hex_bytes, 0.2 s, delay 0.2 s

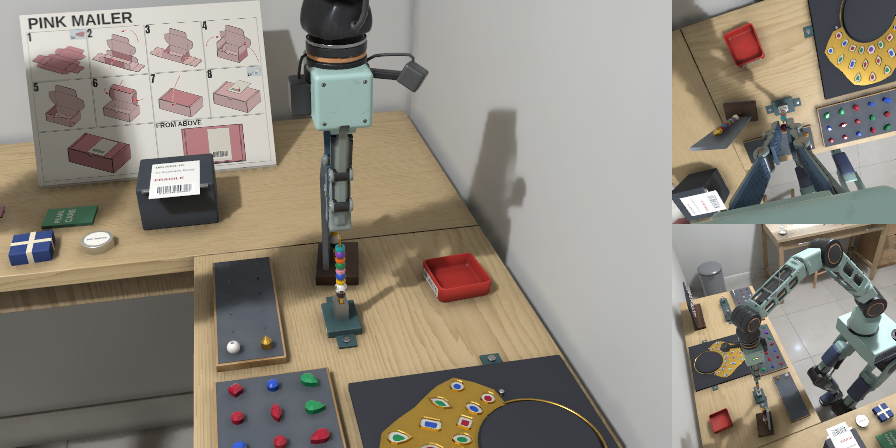R -6 425 721, -1 100 -1, 17 0 -99, 11. Base. Camera 594, -1 52 85, 100 2 0

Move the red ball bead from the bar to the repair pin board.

69D812896800800800F49800800800
